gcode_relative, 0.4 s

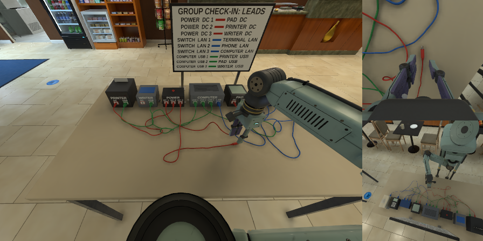R 563 -235 866, 0 0 -100, -98 -22 0, 31. Base. Head 0 46. Camera 237 0 1295, 70 0 -72, 0 -100 0

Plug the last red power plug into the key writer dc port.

G91 G1 X-1.1 Y1.0 Z-21.1 A0.1 B0.3 C0.5 S30.8
